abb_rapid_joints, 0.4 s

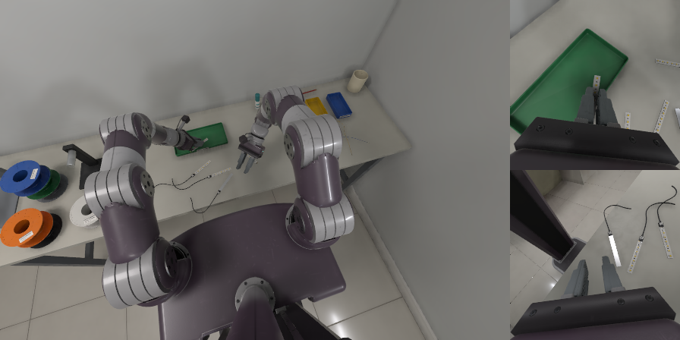R joints 2 52 45 56 -144 -69 -159, 385 -81 84, -49 56 -67, 76 65 0, 28. L joints 0 67 20 64 73 33 54, 594 77 54, 28 -51 -81, -88 -48 0, 11. Torso joints 755. Camera 4 -18 850, 42 -13 -90, -29 -96 0
T_ROB_R: MoveAbsJ [2.4,52.2,45.3,55.5,-144.4,-68.6,-159.1], vmax, fine, tool0;
T_ROB_R: g_MoveTo 28.0;
T_ROB_L: MoveAbsJ [0.4,66.8,19.7,64.0,72.8,32.7,53.6], vmax, fine, tool0;
T_ROB_L: g_MoveTo 11.0;
Set_torso [754.8];

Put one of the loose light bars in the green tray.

T_ROB_L: MoveAbsJ [5.8,73.0,13.5,58.5,63.5,36.3,61.1], vmax, fine, tool0;
T_ROB_L: g_MoveTo 0.0;
